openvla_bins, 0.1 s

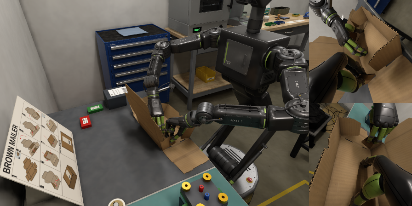R 23 111 1039, 3 86 51, 17 50 -85, 96, tips 13 -17 119, 24 106 124, 6 107 125, -10 40 66, -21 39 59. L 74 159 894, -35 87 33, 55 48 -68, 0, tips 12 -41 124, 23 -52 125, 4 -53 124, -10 -43 56, -22 -41 51. Base. Camera 687, -3 -83 -56

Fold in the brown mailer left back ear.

128 128 128 128 128 128 255 128 128 128 128 128 128 128 128 128 128 128 128 128 128 128 129 129 129 128 128 128 0 128 128 128 128 128 128 128 128 128 128 128 128 128 128 128 128 128 128
